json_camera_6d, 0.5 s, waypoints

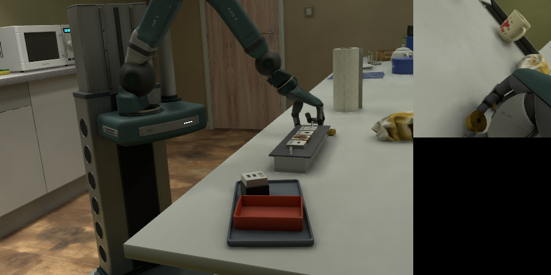R 307 -23 1248, 7 97 24, 99 -4 -15, 17, tips 16 25 123, 16 71 125, 6 44 71. Base. Camera 318, -8 -97 -24
{"arm": {"position": [0.307, -0.023, 1.248], "rotation": [0.134, -0.252, 0.958, 0.988, -0.038, -0.148], "gripper": 0.017, "thumb": [0.016, 0.025, 0.123], "index": [0.016, 0.071, 0.125], "middle": [0.006, 0.044, 0.071]}, "base": [0.000, 0.000, 0.000]}

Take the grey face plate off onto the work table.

{"arm": {"position": [0.296, -0.077, 1.217], "rotation": [0.161, -0.245, 0.956, 0.983, -0.049, -0.178], "gripper": 0.069, "thumb": [0.015, -0.010, 0.124], "index": [0.015, 0.105, 0.124], "middle": [0.006, 0.044, 0.074]}, "base": [0.000, 0.000, 0.000]}
